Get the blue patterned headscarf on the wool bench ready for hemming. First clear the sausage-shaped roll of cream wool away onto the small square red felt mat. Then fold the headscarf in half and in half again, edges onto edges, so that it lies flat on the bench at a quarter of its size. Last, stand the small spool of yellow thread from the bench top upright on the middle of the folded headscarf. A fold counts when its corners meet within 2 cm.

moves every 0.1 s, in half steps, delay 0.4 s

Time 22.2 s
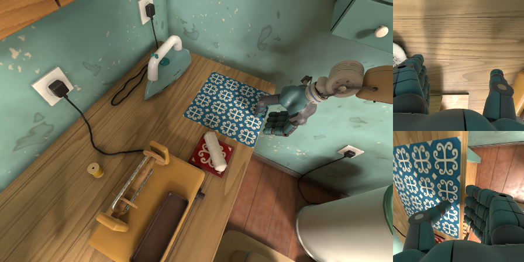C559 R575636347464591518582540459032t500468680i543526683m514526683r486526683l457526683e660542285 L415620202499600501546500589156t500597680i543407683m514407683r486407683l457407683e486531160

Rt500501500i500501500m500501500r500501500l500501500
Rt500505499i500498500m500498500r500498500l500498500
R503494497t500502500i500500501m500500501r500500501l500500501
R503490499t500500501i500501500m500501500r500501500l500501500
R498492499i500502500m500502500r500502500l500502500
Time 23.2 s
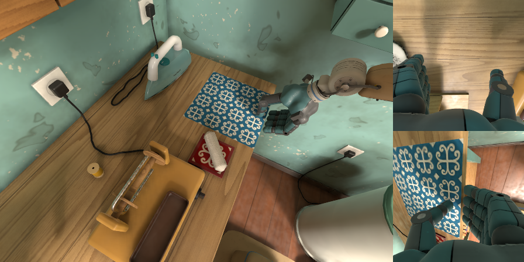C559 R575635347464591518582540459024t500473680i543523683m514523683r486523683l457523683e661541286 L415620202499600501546500589156t500597680i543407683m514407683r486407683l457407683e486531160

R496502499t500494500i500506500m500506500r500506500l500506500
R496504499
R499506497
R499508496i500501500m500501500r500501500l500501500
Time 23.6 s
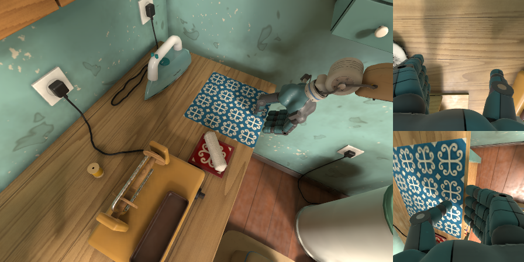C559 R574635348464591518582540459032t500469681i543528683m514528683r486528683l457528683e659542286 L415620202499600501546500589156t500597680i543407683m514407683r486407683l457407683e486531160

R501506496
R501504496
hold
hold
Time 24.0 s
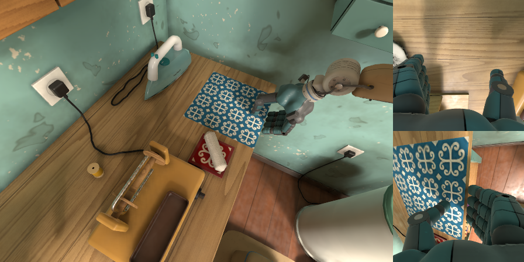C559 R573636348464591518582540459043t500465681i543533683m514533683r486533683l457533683e658543286 L415620202499600501546500589156t500597680i543407683m514407683r486407683l457407683e486531160

hold
hold
R503502497
R506502496
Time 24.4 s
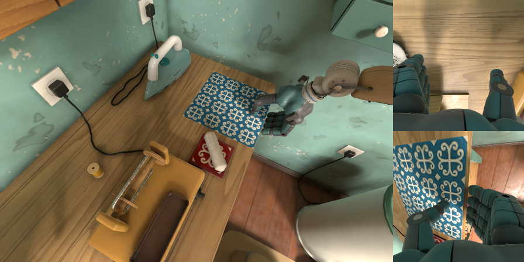C559 R573637348463591518582541459044t500463680i543533684m514533684r486533684l457533684e658544286 L415620201499600501546500589156t500597680i543407683m514407683r486407683l457407683e486531160

R508502494
R511502493
R513504492
R514504490
R516504491t500501499
R515506493t500502499
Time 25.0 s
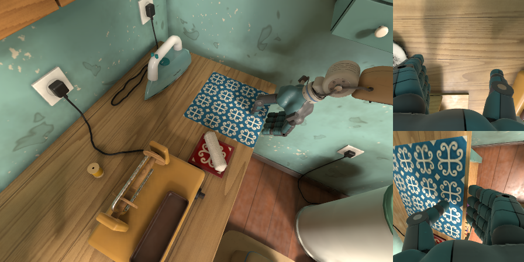C559 R573637348463591518582541459045t500463681i543533684m514533684r486533684l457533684e658543285 L415620202499600501546500589156t500597680i543407683m514407683r486407683l457407683e486531160

R513506492
R511506493
R511506493t500504500
hold
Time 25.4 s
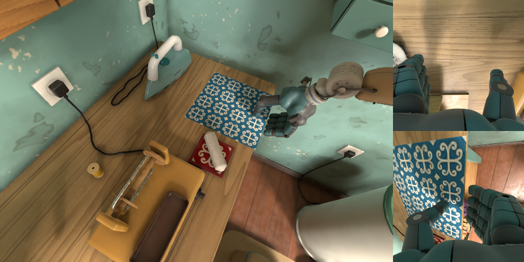C559 R575637347463591518582541459046t500462681i543533684m514533684r486533684l457533684e660543285 L415620202499600501546500589156t500597680i543407683m514407683r486407683l457407683e486531160

Rt500505500
Rt500506500
hold
R506504496t500502500
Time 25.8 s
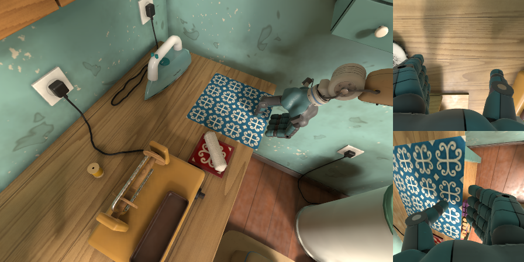C559 R576637346463591518581542459047t500461680i543533684m514533684r486533684l457533684e661542284 L415620202499600501546500589156t500597680i543407683m514407683r486407683l457407683e486531160

R503500497t500506499i500498500m500498500r500498500l500498500
R500496500t500511497i500495499m500495499r500495499l500495499
R497496501t500516496i500493499m500493499r500493499l500493499
R496496499i500493499m500493499r500493499l500493499
R496498499t500501502i500497501m500497501r500497501l500497501
R498498499t500499501i500500501m500500501r500500501l500500501
